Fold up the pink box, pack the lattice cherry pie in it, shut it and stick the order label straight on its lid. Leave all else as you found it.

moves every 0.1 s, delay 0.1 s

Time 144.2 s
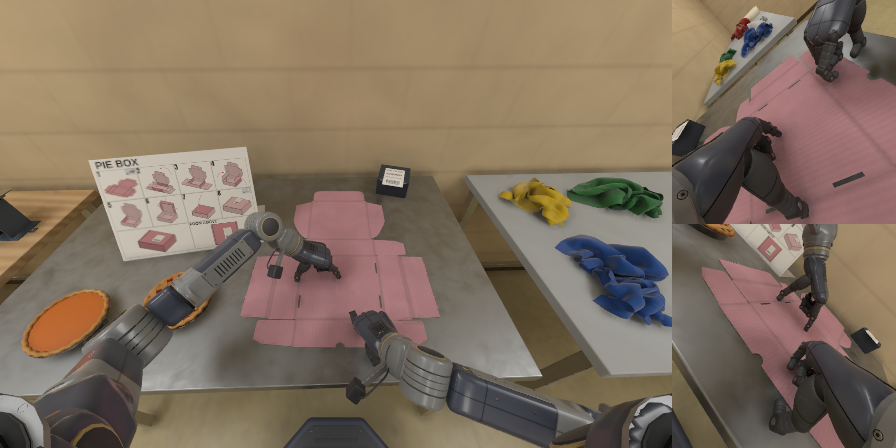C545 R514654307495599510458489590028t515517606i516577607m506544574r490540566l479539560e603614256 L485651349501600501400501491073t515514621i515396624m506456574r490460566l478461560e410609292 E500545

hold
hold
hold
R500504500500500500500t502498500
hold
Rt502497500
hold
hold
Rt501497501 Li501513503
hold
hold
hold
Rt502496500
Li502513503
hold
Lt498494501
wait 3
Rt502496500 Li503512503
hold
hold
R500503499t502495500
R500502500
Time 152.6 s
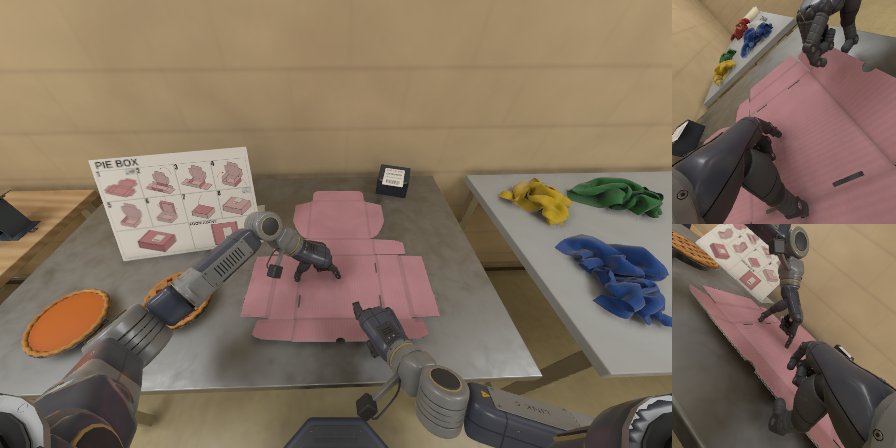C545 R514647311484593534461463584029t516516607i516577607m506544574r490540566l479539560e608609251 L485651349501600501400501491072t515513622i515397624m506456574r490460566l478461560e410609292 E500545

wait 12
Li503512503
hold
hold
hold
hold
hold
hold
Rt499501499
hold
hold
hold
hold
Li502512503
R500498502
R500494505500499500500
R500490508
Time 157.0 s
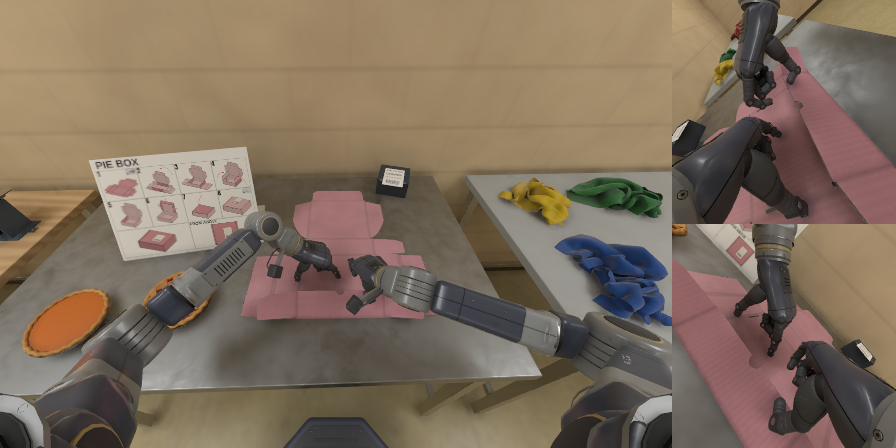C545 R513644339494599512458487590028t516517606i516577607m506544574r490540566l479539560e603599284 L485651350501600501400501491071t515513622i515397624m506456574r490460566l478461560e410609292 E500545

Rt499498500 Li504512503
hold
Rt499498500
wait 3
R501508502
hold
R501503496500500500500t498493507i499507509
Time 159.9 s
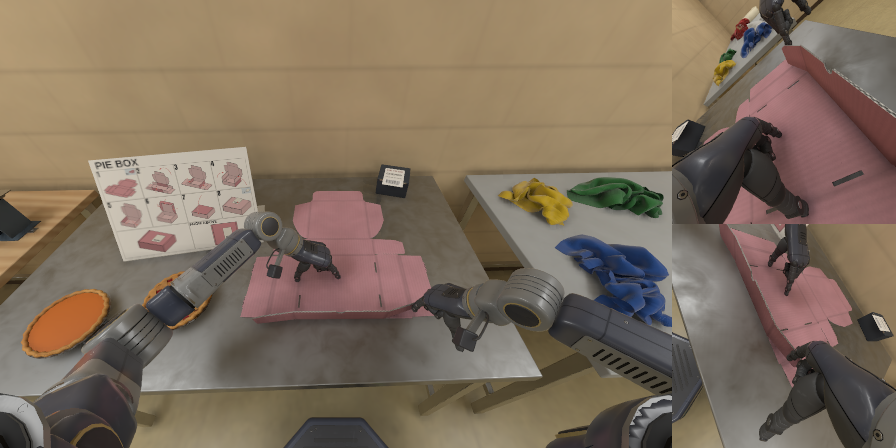C545 R552639313510598486442517580072t515487623i515605624m506544574r490540566l479539560e623575252 L485651349501600501400501492071t515513622i515397624m506456574r490460566l478461560e410609292 E500545

R477499526
R473499521
R469500514500502500500e487507539
R466500507500504500500i501502499e484507538
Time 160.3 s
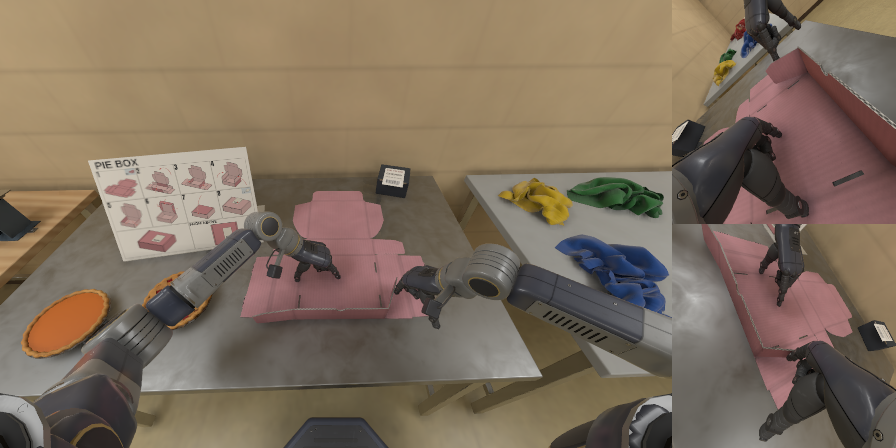C545 R541639323510598485443517581072t515487623i515605624m506544574r490540566l479539560e619579269 L485651349501600501400501492071t515513622i515397624m506456574r490460566l478461560e410609292 E500545

R465500500500507500500
R466500493501510500500
R467500488501511500500i500504498
R469500483500512500500i500506498
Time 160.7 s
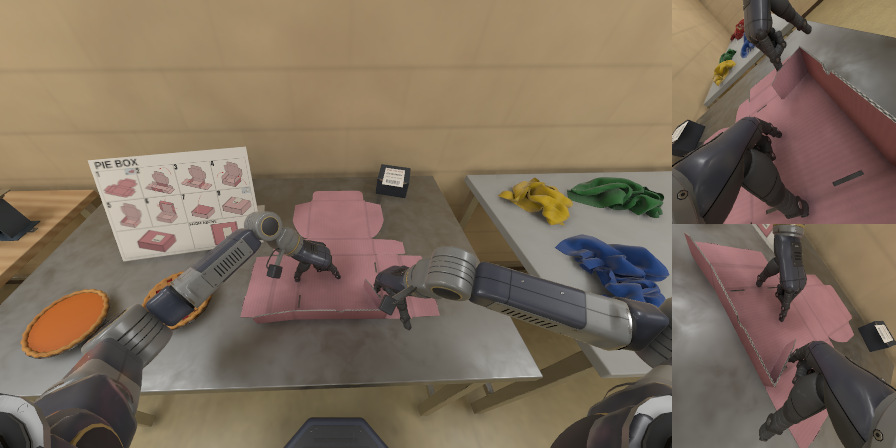C545 R526639320507599485455517588070t515487623i515602625m506544574r490540566l479539560e610585283 L485651349501600501400501492071t515513622i515397624m506456574r490460566l478461560e410609291 E500545

R472500479500512500500
R476500475500512500500i500506498e474513523
R480500471500512499500
R486500475500510499500i500501500
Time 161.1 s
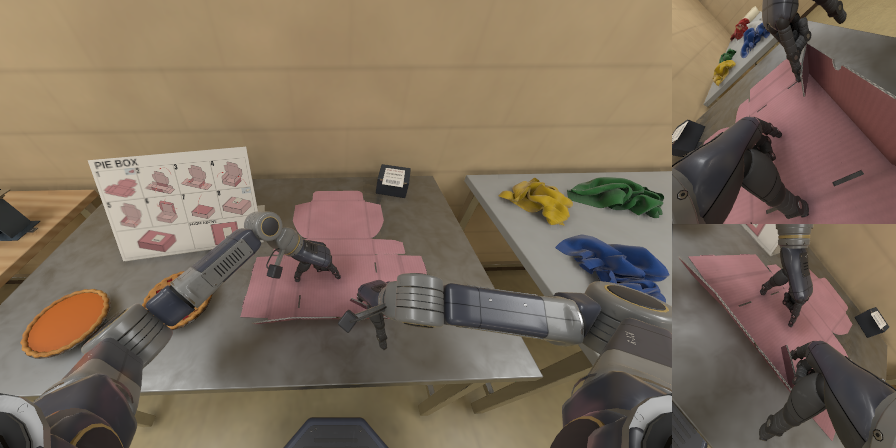C545 R517638311505599484470517594074t515488623i515609622m506544574r490540566l479539560e602590291 L485651349501600501400501492071t515513622i515397624m506456574r490460566l478461560e410609291 E500545

R493500486499505500500i500499500
Ri500498501
R500500500500500500500i500498501
Ri500497501
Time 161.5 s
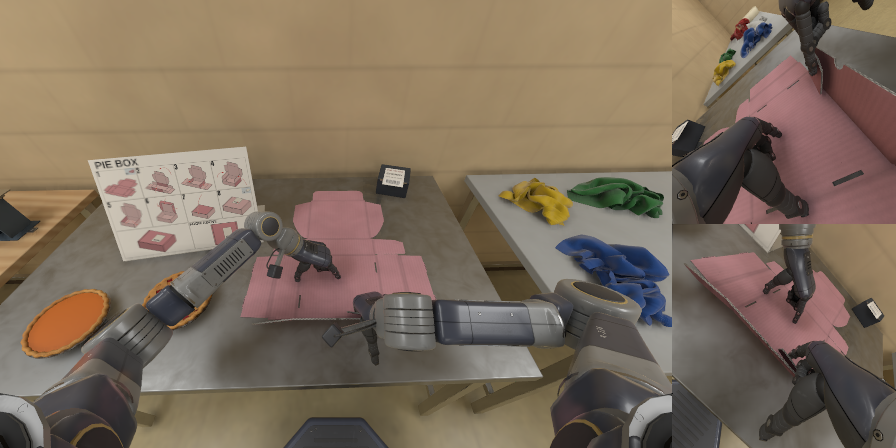C545 R514638306504599483477517596074t515487623i515609622m506544574r490540566l479539560e596594295 L485651349501600501400501492071t515513622i515397624m506456574r490460566l478461560e410609292 E500545

hold
R500501506500499500500i501497501
R502501521502497500500
R504501533503495501500
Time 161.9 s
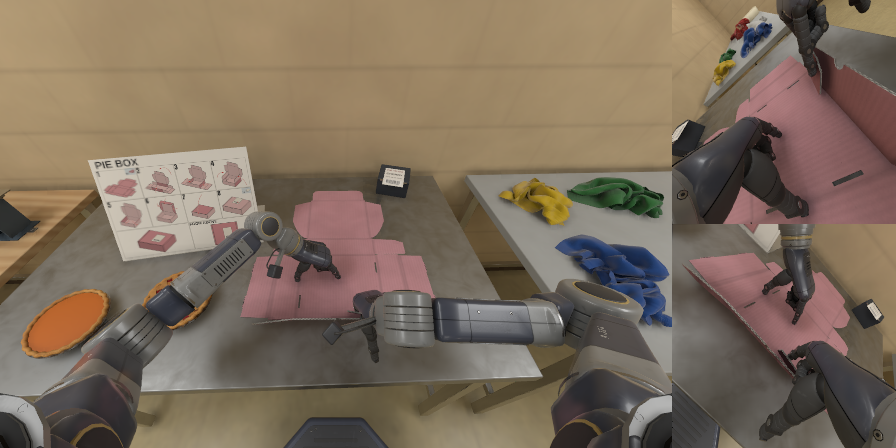C545 R514639310504599485475516595072t515487623i516605624m506544574r490540566l479539560e597593294 L485651349501600501400501492071t515513622i515397624m506456574r490460566l478461560e410609292 E500545

R505501537503495502500e512488495
R505501537504495502500i499500500
R505501537504495501500
R505501531503496501500 Lt499495501
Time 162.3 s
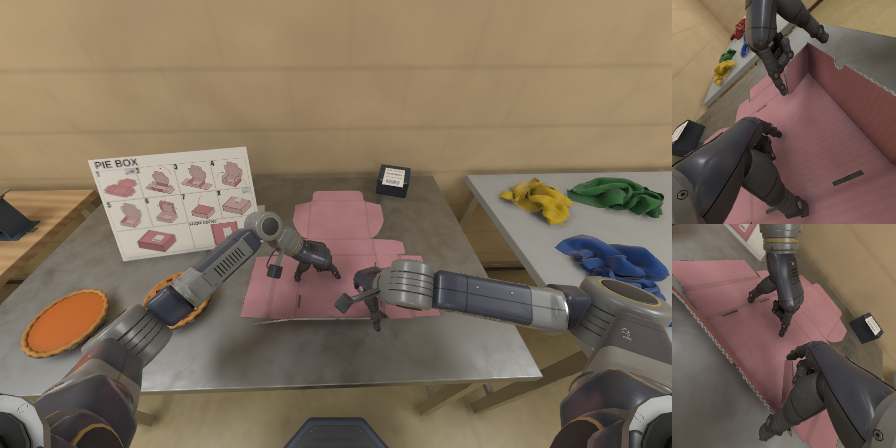C545 R516639325503599489468511594072t515487623i515605624m506544574r490540566l479539560e601589293 L485651349501600501400501492071t515513622i515397624m506457574r490460566l478461560e410609292 E500545

R503500517502498501500
Rt499502501
Rt499503501
hold
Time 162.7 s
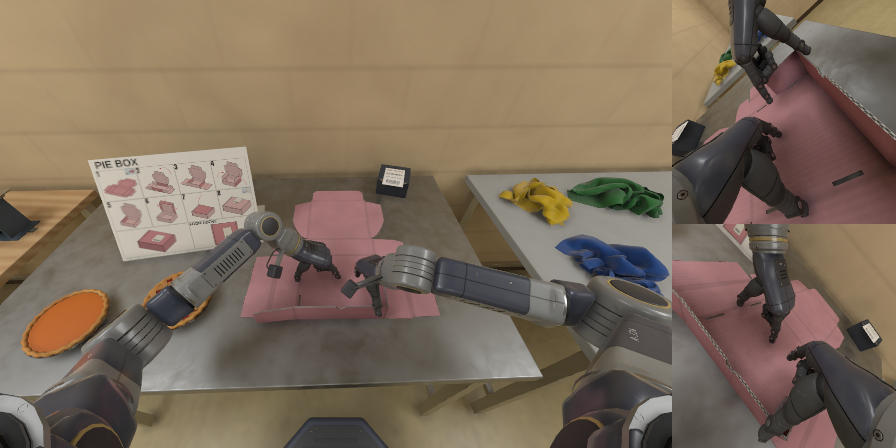C545 R517639331503600492465509593073t516486623i515605624m506544574r490540566l479539560e602588292 L485651349501600501400501492071t515513622i515397624m506456574r490460566l478461560e410609292 E500545

Rt499503501
hold
hold
hold
Rt498502501
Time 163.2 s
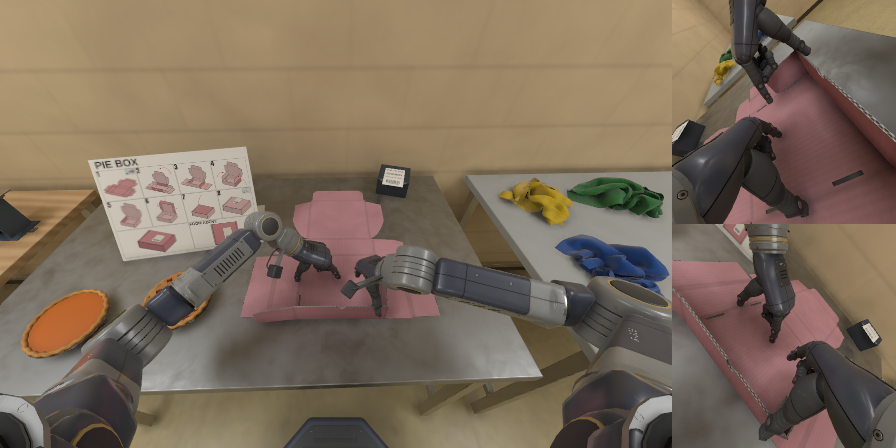C545 R517639331503600492465509593071t515488623i515605624m506544574r490540566l479539560e602588292 L485651349501600501400501492071t515513622i515397624m506456574r490460566l478461560e410609292 E500545

hold
hold
hold
Lt500495501
hold
hold
hold
hold
Rt499500500
hold
hold
Rt500501500
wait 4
Rt500500499
Rt500501500
Rt500503500
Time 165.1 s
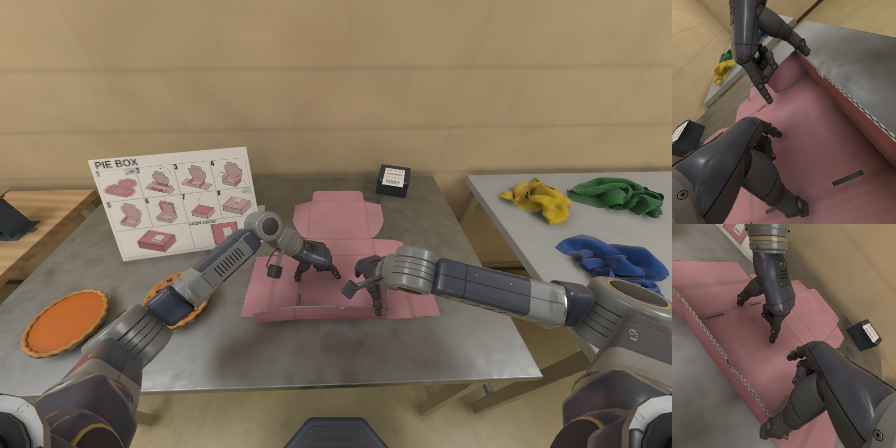C545 R517639331503600492465509593071t515489622i515605624m506544574r490540566l479539560e602588292 L485651349501600501400501492071t515513622i515397624m506456574r490460566l478461560e410609292 E500545

Rt500504501
hold
Rt500503501
R500496500501499500500t500508503i500489502
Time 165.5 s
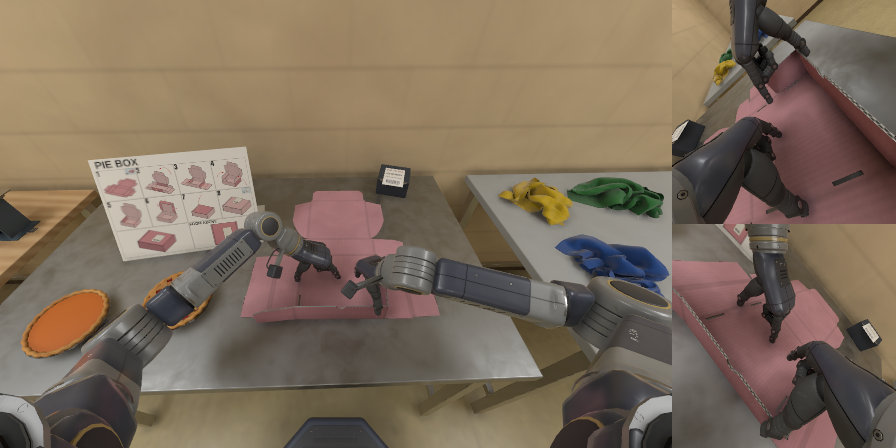C545 R517639331503600492465509593069t515491623i515605624m506544574r490540566l479539560e602588292 L485651349501600501400501492071t515513622i515397624m506456574r490460566l478461560e410609292 E500545

R504482499503495501500t500506502i500483498e510489495
R508470499505491502500t500504501i500485496e517481490
R511469503506490502500t499500500i500488487
R513476509505489502500t500501500i501490491
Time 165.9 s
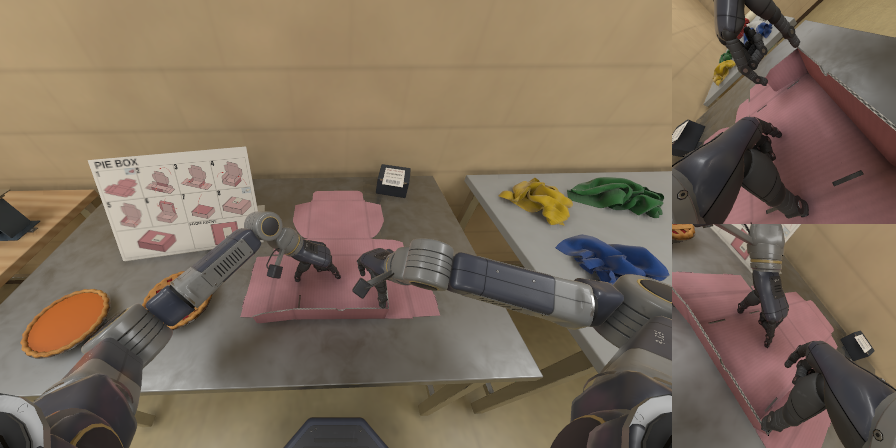C545 R520630331501600498456503590054t515496625i515587621m506544574r490540566l479539560e606584290 L485651349501600501400501492071t515513622i515397624m506456574r490460566l478461560e410609292 E500545

R514489519504488500500t500516501i501489501m500500498r500500498l500500499
R515500528505488499500t500504500i500500498m500500501r499500500l501500500
R515507531505489499500t500505498i500500493m500500501r500500501l501500500e506494493
R516509531505489499500t500504492i500503493m500500501r500500501l500500501
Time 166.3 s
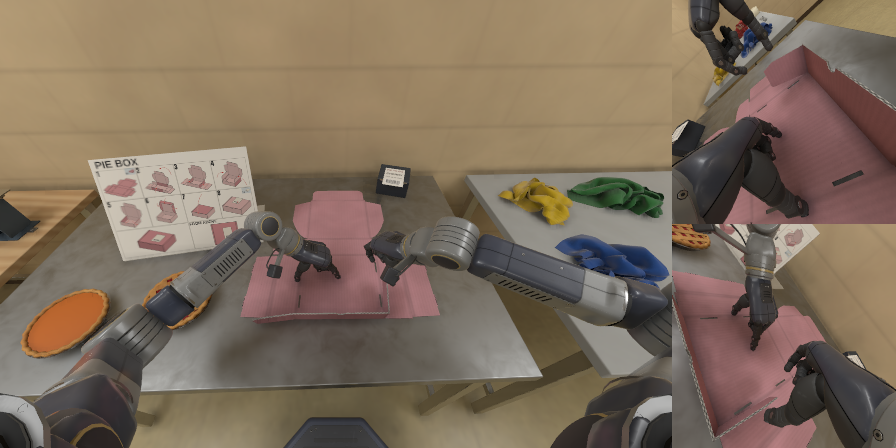C545 R526627341501600505441496581042t515504625i516578615m506544574r490540565l479539559e612579284 L485651349501600501400501492071t515513622i515397624m506456574r490460566l478461560e410609292 E500545

R516508532505488499500t500509486i500499495
R516508532505488498500t501517487i500496499r500500499l500500499
R516509532505489498500t502522497i503484493m500500497r500500497l500500498
R515509531504489499500t499497501i500501499m500499500r500501500l501500500
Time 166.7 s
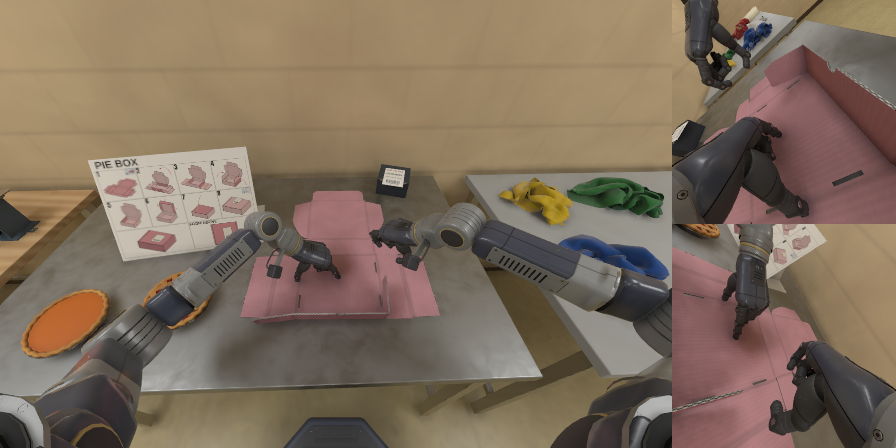C545 R534631358502599513426492567022t516521612i517572607m506544574r490540565l479539559e612578284 L485651349501600501400501492071t515513622i515397624m506456574r490460566l478461560e410609291 E500545

R515508531505488499500t499494495m500500501r500500501l500500501
R515509531505488498500
R515511531505488498500
R515513529505489498500t500500498e488513510
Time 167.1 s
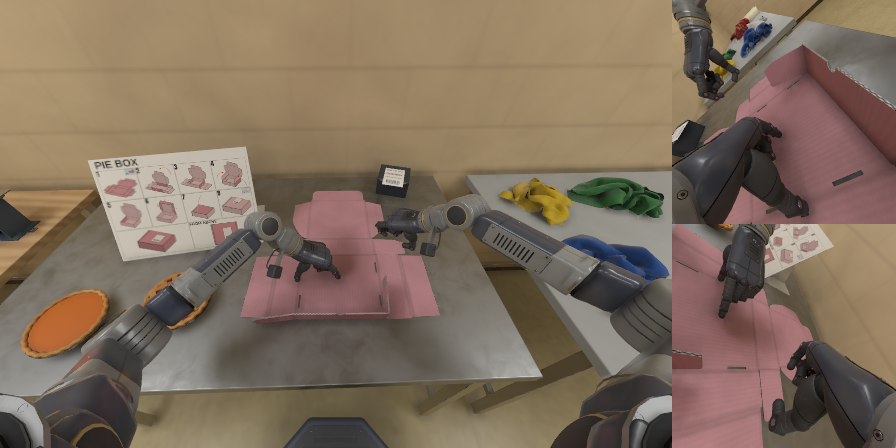C545 R540634370501598519417490554030t516516608i516578607m506544574r490540566l478539560e610581286 L485651349501600501400501492071t515513622i515397624m506456574r490460566l478461560e410609291 E500545

R515520524505491498500e488514508
R513526520505494498500
R512531515504496498500
R509530511503497498500
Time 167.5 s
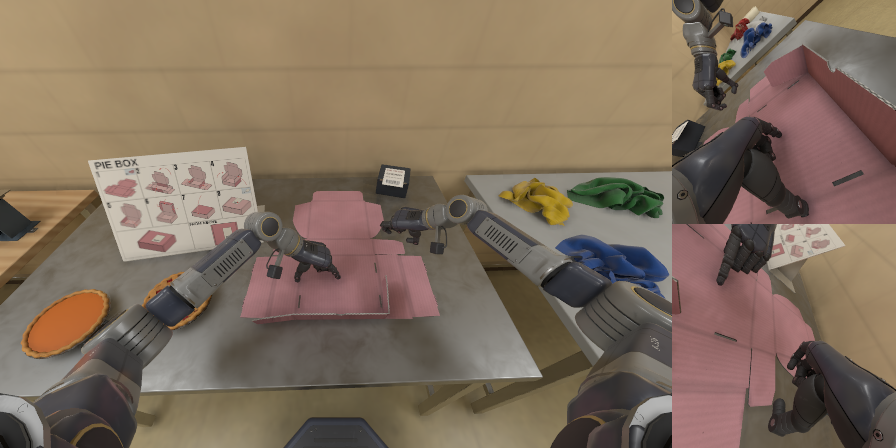C545 R547644381501597526410489543030t516516607i516578607m506544575r490540566l478539560e604588289 L485651349501600501400501492071t515513622i515397624m506456574r490460566l478461560e410609291 E500545

R505521506
R501512501
R500508500
R498508500
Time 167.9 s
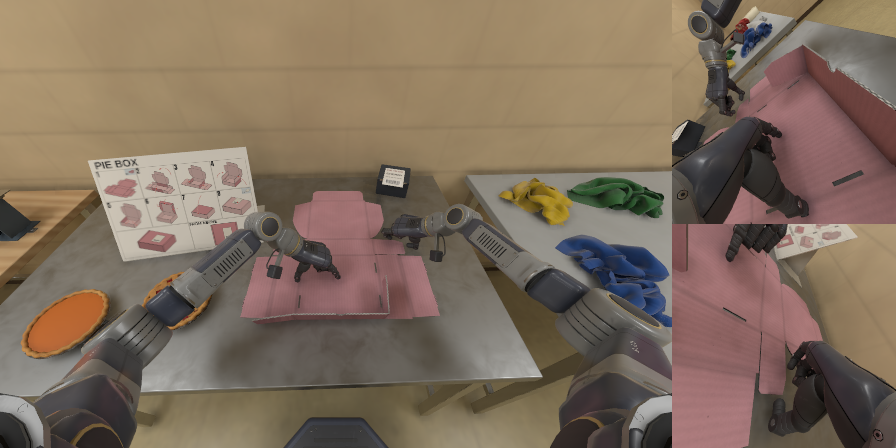C545 R549653383501596527410490541030t516516607i516578607m506544575r490540566l478539560e600594290 L485651349501600501400501492071t515513622i515397624m506456574r490460566l478461560e410609291 E500545

R495504500
R493502499e499498503
R492502499t501500500e499498503
R492501499501500501500e498502501
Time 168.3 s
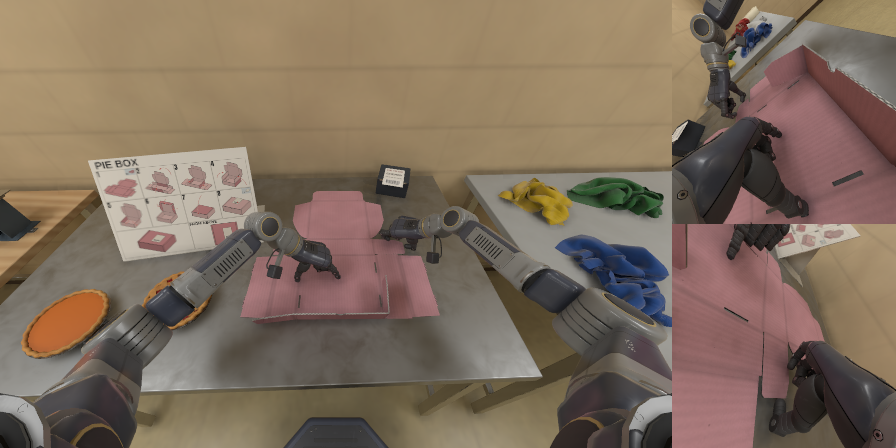C545 R547654383502596528410490541030t515516607i516578607m506544575r490540566l478539560e600595291 L485651349501600501400501492071t515513622i515397624m506456574r490460566l478461560e410609291 E500545

R495500499502500505500t502500500e499508495
R496499499503500508500
R497498499503500507500
R497497499503499507500
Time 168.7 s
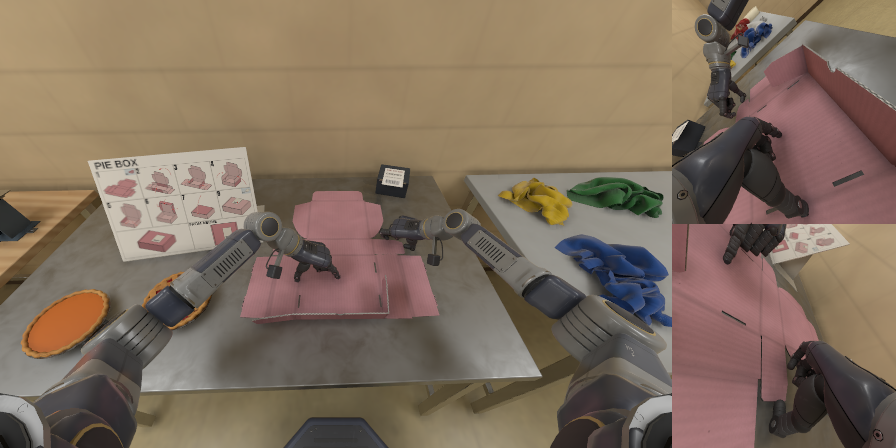C545 R546653383495595531411482541031t515515607i516578607m506544575r490540566l478539560e599597289 L485651349501600501400501492071t515513622i515397625m506456574r490460566l478461560e409610291 E500545

R497495499503499508500t503502499
R497493499503500509500
R496491498503500508500
R495490498503500507500t502503499
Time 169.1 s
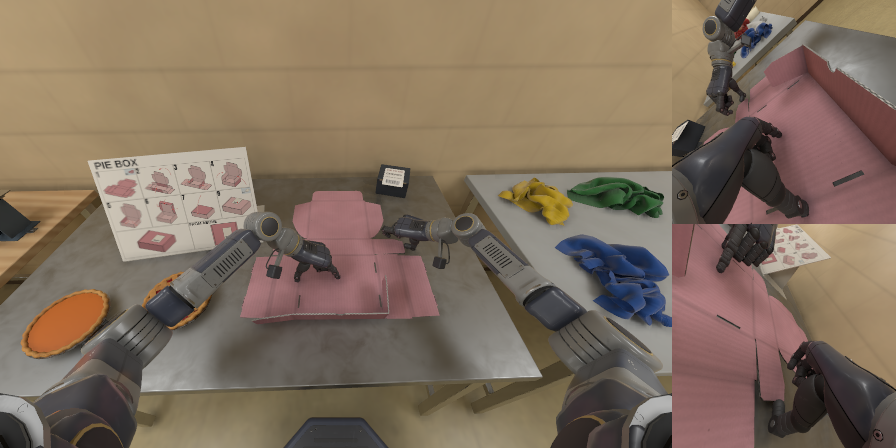C545 R546651383484592536413470539031t516515607i516578607m506544575r490540566l478539560e599602285 L485651349501600501400501492071t515513622i515397625m506456574r490460566l478461560e409609291 E500545

R494489499502500506500
R493488499502500504500
R491486499501500502500t503503498 Lt499495501
R488483499e505492503
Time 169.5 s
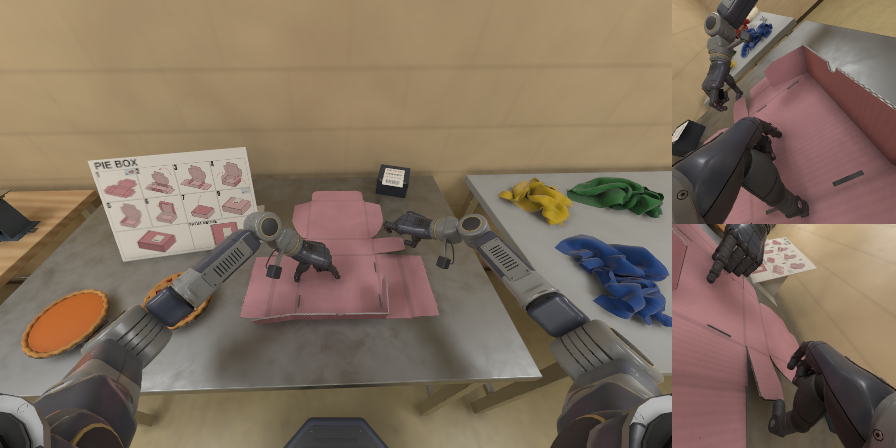C545 R546646383479590539415463538030t515515607i516578607m506544575r490540566l478539560e599604282 L485651349501600501400501492071t515513622i515397625m506456574r490460566l478461560e409610291 E500545

R485480499e506489505
R482479499e504489506
R479480499e502489507 Li503511503
R476481499e501490508
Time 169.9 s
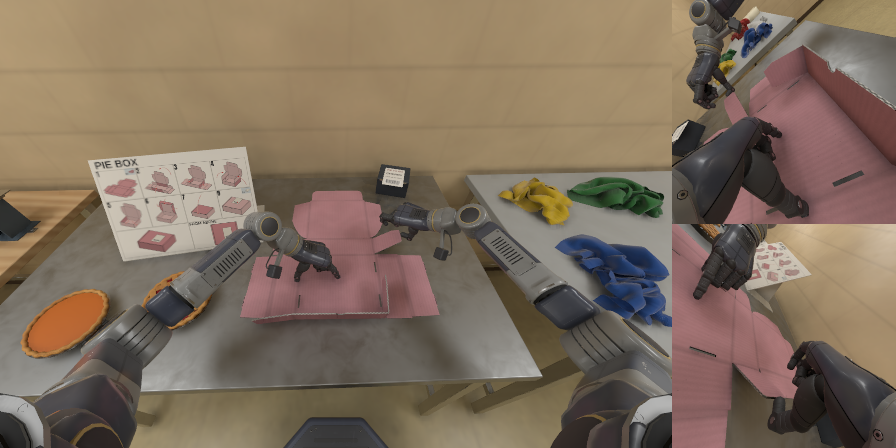C545 R541637383478590539416463539028t517518606i516578607m506544575r490540566l478539560e601600284 L485651349501600501400501491071t515513622i515398625m506457574r490460566l478461560e409610291 E500545

R474485499t501499500e499491509
R473488499e498491510
R474489499t500498500e497492510
R474492499t499498500e495493511
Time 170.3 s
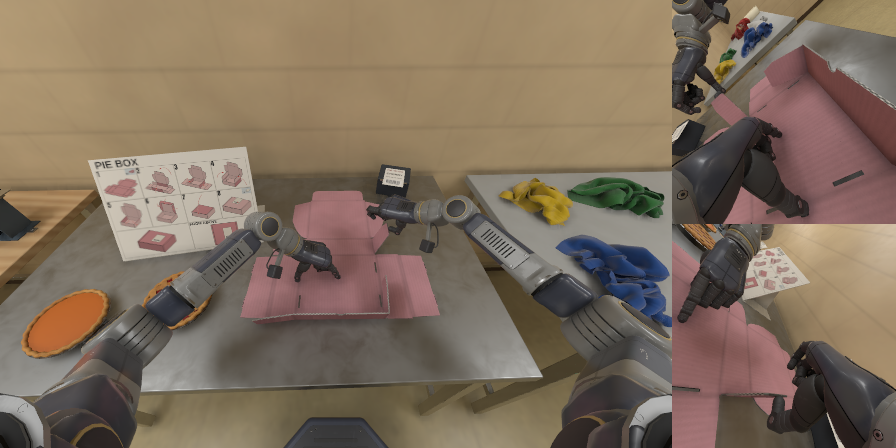C545 R529630383478590539416463538028t518517606i516578607m506544575r490540566l478539560e601594289 L485651349501600501400501491071t515513622i515397625m506456574r490460566l478461560e410609291 E500545

R473496499e493494512
R472499499e492494513
R473503500499500498500t499499500
R474507500498500496500
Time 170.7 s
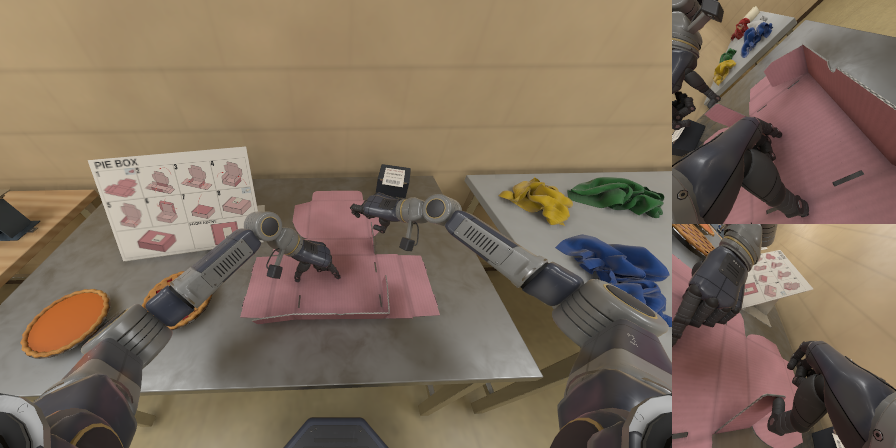C545 R517629383479590538415464539030t517516607i516578607m506544575r490540566l478539560e598591295 L485651349501600501400501491071t515513622i515397625m506456574r490460566l478461560e410609291 E500545

R475511500498500495500t499499500
R477514500498500494500
R479517500497500494500e484489517
R481519500497500494500
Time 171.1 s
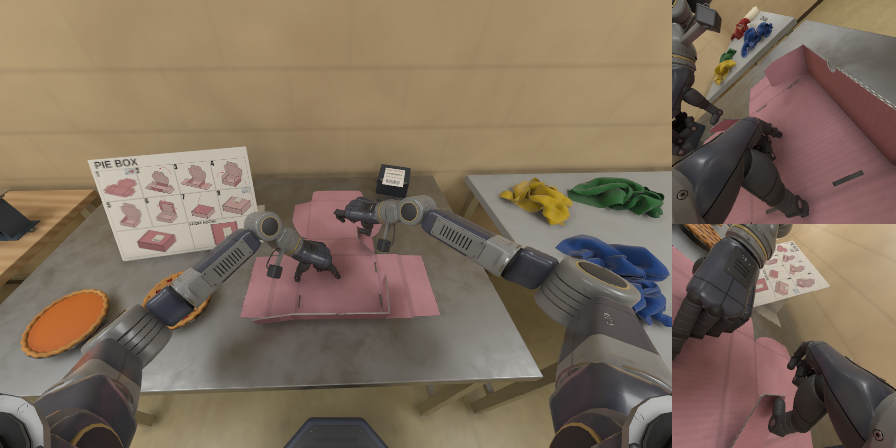C545 R507636383487593534412473540030t516516607i516578607m506544575r490540566l478539560e592586302 L485651349501600501400501491071t515513622i515397625m506456574r490460566l478461560e410609291 E500545

R483521500498500494500
R485523499498500494500
R488524499497500494500 Li502511503
R491522500498500494500 Lt498495501
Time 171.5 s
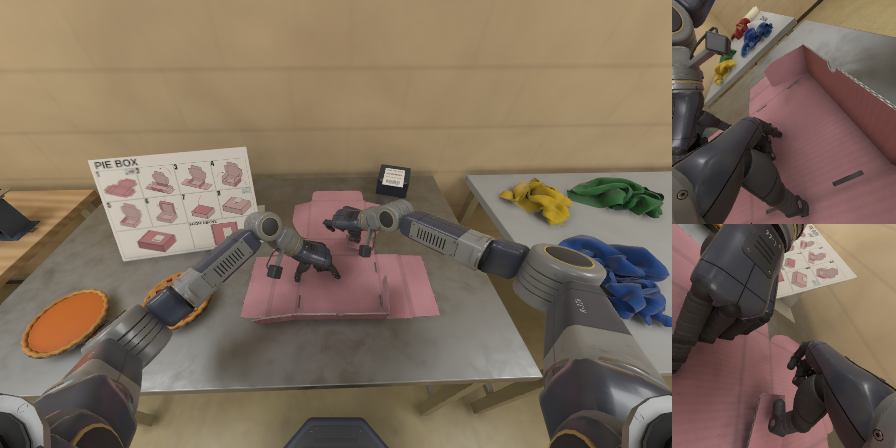C545 R501646382495595530410483541030t516516607i516578607m506544575r490540566l478539560e584586307 L485651349501600501400501491071t515513622i515397625m506456574r490460566l478461560e410609291 E500545

R495512500
R499503499t500501500
Li502511502
Li502510502
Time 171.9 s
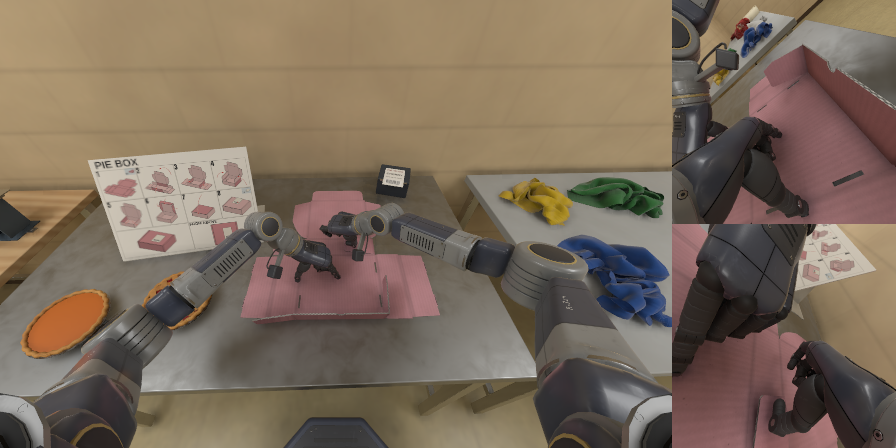C545 R500649382498595530410486541029t515516607i516578607m506544575r490540566l478539560e581587308 L485651349501600501400501491071t515513622i515398625m506456574r490460566l478461560e410609291 E500545

hold
R502497500499499500500
R509487500498497499500 Li502511503
R515478499498496499500e511488499
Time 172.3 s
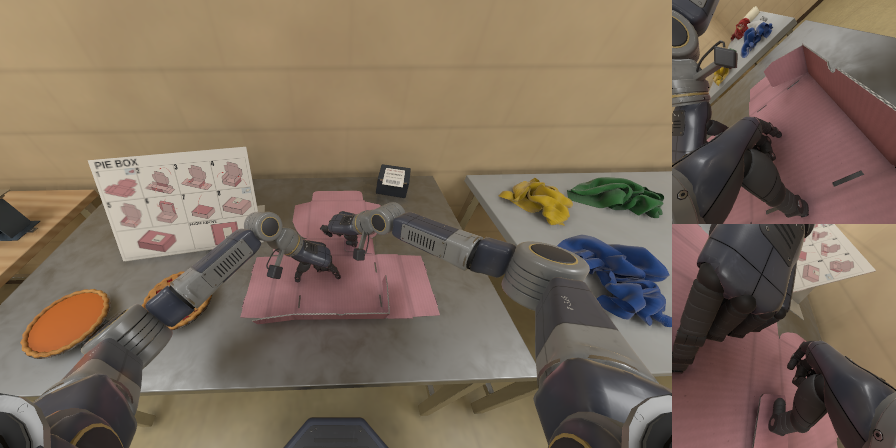C545 R502647382498596528409487539029t515517607i516578607m506544575r490540566l478539560e583586308 L485651349501600501400501491071t515513622i515397624m506456574r490460566l478461560e410609291 E500545

R518474499499495499500
R519477499498493498500
R522484501497490497500
R526490502496487496500
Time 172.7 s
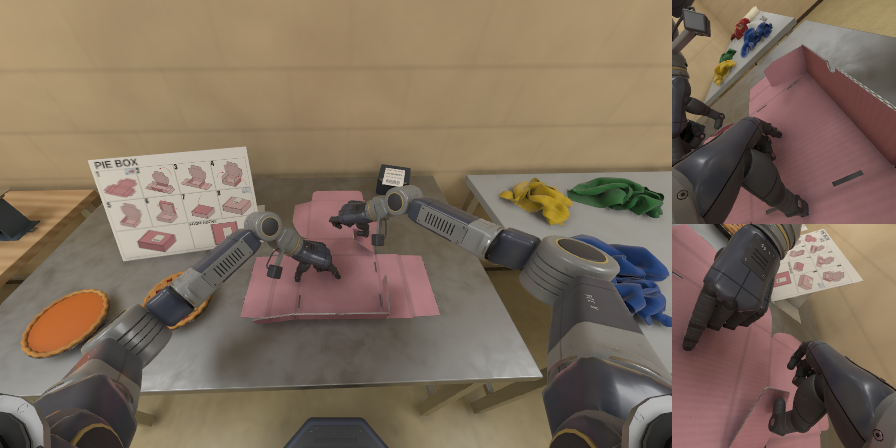C545 R511637382498597525405491529029t515517607i516578607m506544575r490540566l478539560e588582307 L485651349501600501400501491071t515513622i515397625m506456574r490460566l478461560e410609291 E500545

R528494502496486496500 Li503511503
R528497502496486496500 Lt499495501
R529500503496486496500e494494505
R525502502496488496500
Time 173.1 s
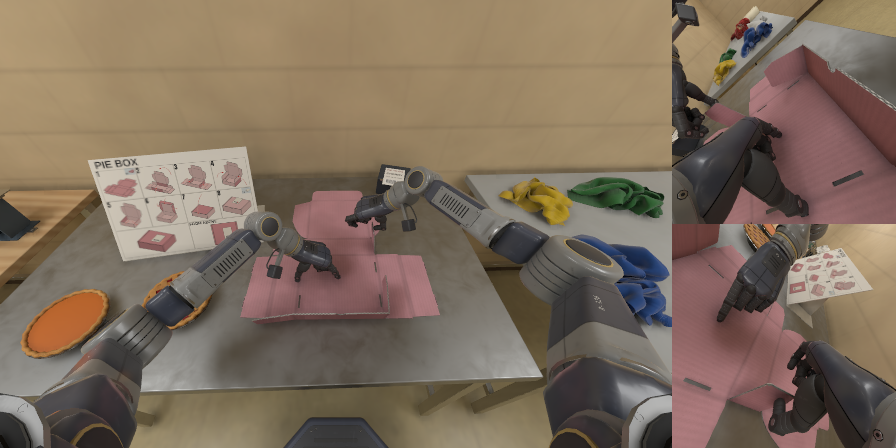C545 R522635383499598520401497511029t515517607i516578607m506544575r490540566l478539560e587582307 L485651349501600501400501491071t515513622i515397625m506456574r490460566l478461560e410609291 E500545

R514502501
R504500500499498499500
hold
R499500500
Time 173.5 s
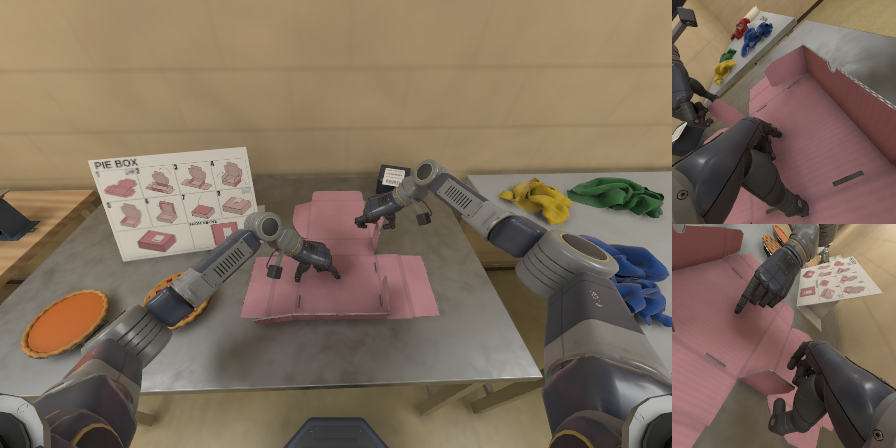C545 R527636383500599517400500502029t515517607i516578607m506544575r490540566l478539560e586580308 L485651349501600501400501491071t515513622i515397625m506456574r490460566l478461560e410609291 E500545

hold
hold
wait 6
Rt501506499i500495500
hold
